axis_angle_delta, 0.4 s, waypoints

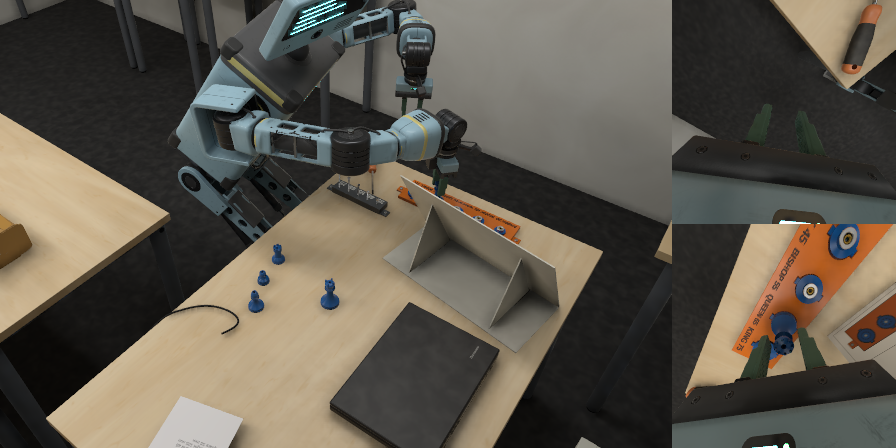R 599 -27 814, -1 0 -100, 54 -84 0, 39. L 433 228 863, 0 0 -100, -96 -27 0, 34. Base. Camera 815 -1345 1898, -27 67 -69, 93 38 0

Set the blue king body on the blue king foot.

right position: 0.0 0.0 5.1; rotation: -0.87 -0.48 0.07 0.5
left position: 0.0 0.0 0.0
base: 0.0 0.0 0.0
